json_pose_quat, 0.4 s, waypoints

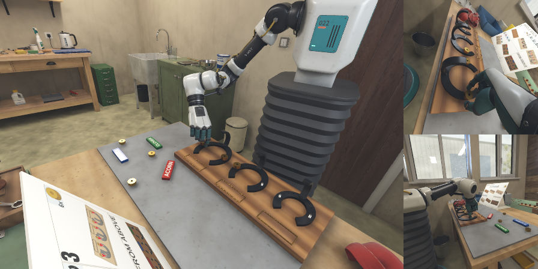R 373 -283 54, 0 0 -100, 64 77 0, 16, tips 10 25 125, 21 66 126, 7 45 70, -10 42 62, -21 40 56. Base. Camera 910 48 447, -73 -46 -50, -55 83 5
{"arm": {"position": [0.373, -0.283, 0.054], "rotation": [0.001, 0.342, 0.940, 0.000], "gripper": 0.016, "thumb": [0.010, 0.025, 0.125], "index": [0.021, 0.066, 0.126], "middle": [0.007, 0.045, 0.070], "ring": [-0.010, 0.042, 0.062], "little": [-0.021, 0.040, 0.056]}, "base": [0.000, 0.000, 0.000]}

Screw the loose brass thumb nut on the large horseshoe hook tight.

{"arm": {"gripper": 0.000, "thumb": [0.005, 0.039, 0.124], "index": [0.026, 0.052, 0.123], "middle": [0.007, 0.045, 0.069], "little": [-0.021, 0.040, 0.057]}}
